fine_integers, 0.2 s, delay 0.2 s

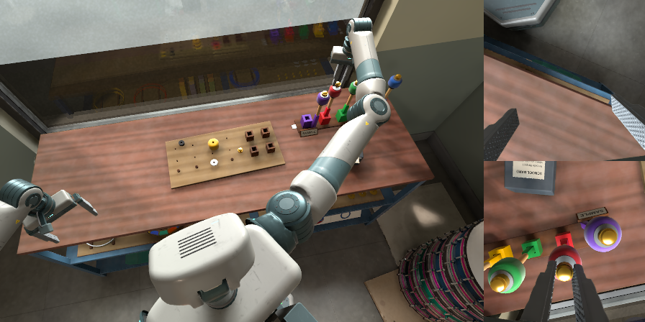R 373 -903 278, 0 0 -100, 80 60 0, 22. L 570 233 253, 0 0 -100, 0 100 0, 128. Base. Camera -17 -4 1176, 37 -32 -87, -67 -74 -1
37322,-90287,27780,-13955,-28104,-8,2236,57002,23349,25290,3,-31396,-31,12800,0,0,0

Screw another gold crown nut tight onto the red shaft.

37375,-90285,27127,-13914,-28129,8,0,56990,23360,25290,3,-31404,-25,12800,-1,1,0
